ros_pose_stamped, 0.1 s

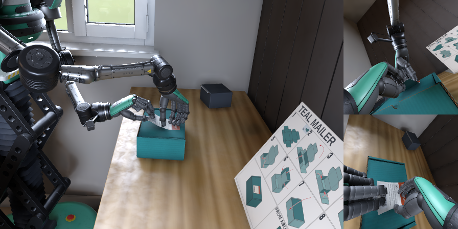R 562 -30 938, -8 -15 -98, 49 85 -17, 30, tips 15 24 124, 21 69 125, 4 69 125, -12 69 122, -28 72 109. L 500 -25 948, 87 16 -46, -45 -14 -88, 0, tips 15 -41 124, 23 -52 124, 5 -53 124, -10 -43 56, -22 -42 51. Base. Camera 678 -978 1419, -10 90 -43, 99 13 5
right_pose: {position: {x: 0.5619, y: -0.0303, z: 0.9375}, orientation: {x: -0.257, y: -0.962, z: 0.085, w: 0.021}}
right_gripper: {position: 0.0299}
right_thumb: {thumb_x: 0.0151, thumb_y: 0.0242, thumb_z: 0.1244}
right_index: {index_x: 0.0211, index_y: 0.0693, index_z: 0.1250}
right_middle: {middle_x: 0.0042, middle_y: 0.0690, middle_z: 0.1251}
right_ring: {ring_x: -0.0125, ring_y: 0.0694, ring_z: 0.1218}
right_little: {little_x: -0.0276, little_y: 0.0722, little_z: 0.1093}
left_pose: {position: {x: 0.4997, y: -0.0252, z: 0.9477}, orientation: {x: -0.671, y: 0.530, z: -0.343, w: 0.388}}
left_gripper: {position: 0.0000}
left_thumb: {thumb_x: 0.0147, thumb_y: -0.0407, thumb_z: 0.1236}
left_index: {index_x: 0.0231, index_y: -0.0517, index_z: 0.1243}
left_middle: {middle_x: 0.0054, middle_y: -0.0532, middle_z: 0.1240}
left_ring: {ring_x: -0.0101, ring_y: -0.0434, ring_z: 0.0555}
left_little: {little_x: -0.0218, little_y: -0.0417, little_z: 0.0510}
base: {forward: 0.0000, left: 0.0000, turn_left: 0.000}

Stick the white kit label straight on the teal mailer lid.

right_pose: {position: {x: 0.5617, y: -0.0311, z: 0.9281}, orientation: {x: -0.258, y: -0.962, z: 0.085, w: 0.020}}
right_gripper: {position: 0.0295}
right_thumb: {thumb_x: 0.0152, thumb_y: 0.0244, thumb_z: 0.1239}
right_index: {index_x: 0.0211, index_y: 0.0696, index_z: 0.1251}
right_little: {little_x: -0.0275, little_y: 0.0721, little_z: 0.1093}
left_pose: {position: {x: 0.4999, y: -0.0253, z: 0.9478}, orientation: {x: -0.671, y: 0.530, z: -0.343, w: 0.388}}
left_thumb: {thumb_x: 0.0152, thumb_y: -0.0466, thumb_z: 0.1220}
left_index: {index_x: 0.0223, index_y: -0.0478, index_z: 0.1232}
left_middle: {middle_x: 0.0053, middle_y: -0.0495, middle_z: 0.1222}
left_ring: {ring_x: -0.0102, ring_y: -0.0437, ring_z: 0.0552}
left_little: {little_x: -0.0211, little_y: -0.0416, little_z: 0.0513}
